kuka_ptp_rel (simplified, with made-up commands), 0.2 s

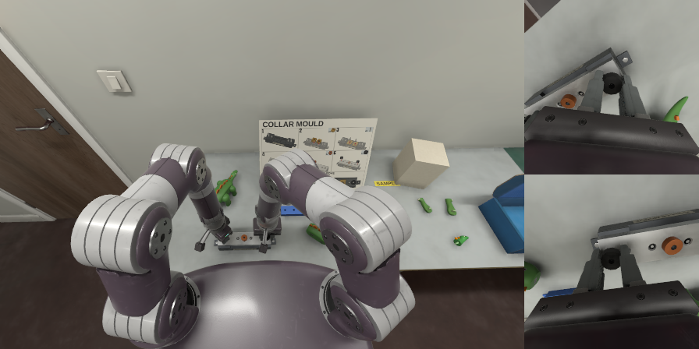R joints -32 31 68 74 1 7 31, 314 -28 66, -1 0 -100, -1 100 0, 28. L joints -10 26 73 81 36 0 -67, 316 143 66, 0 0 -100, 66 75 0, 27. Torso joints 833. Base. Camera 14 -1 918, 57 -2 -82, -3 -100 0

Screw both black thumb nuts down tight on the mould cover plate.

R: PTP_REL {A1 0.06, A2 -0.56, A3 0.95, A4 -0.47, A5 -1.30, A6 -0.11, A7 24.93}
R: GRIP(22.4)
L: PTP_REL {A1 0.23, A2 -0.89, A3 1.44, A4 -0.97, A5 -12.94, A6 0.39, A7 -10.57}
L: GRIP(21.8)
